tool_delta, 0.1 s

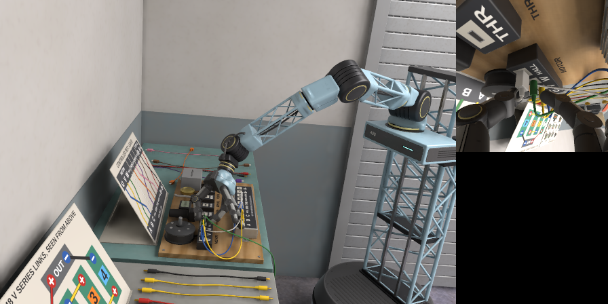R -19 708 1364, -31 73 -61, 86 -5 -50, 25, tips 0 -26 176, 30 124 157, 0 23 178, -30 124 157. Base. Camera 1612, 3 32 95, 100 -8 0

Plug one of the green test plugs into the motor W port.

R495505464500500500498t500502500i500500500m500500501r500500500 B500500500
